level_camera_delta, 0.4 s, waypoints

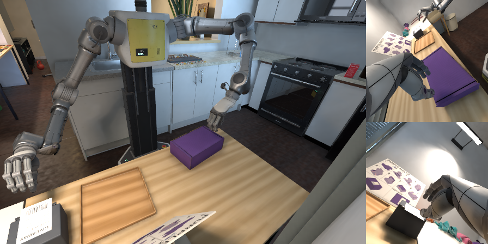R -455 472 335, 46 53 -71, 29 -85 -45, 30, tips 15 28 135, 25 73 135, 6 74 135, -12 75 131. L 183 443 684, 1 100 0, 75 0 66, 41, tips 14 -22 134, 25 -79 136, 7 -79 135, -11 -80 131. Base. Camera 1397, 3 53 85, 100 -5 0

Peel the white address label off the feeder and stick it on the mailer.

R514546482488501491499t500500500i500500500m500500500 L500501499500500500499t499500500i500500500m500500500r500500500 B500500500
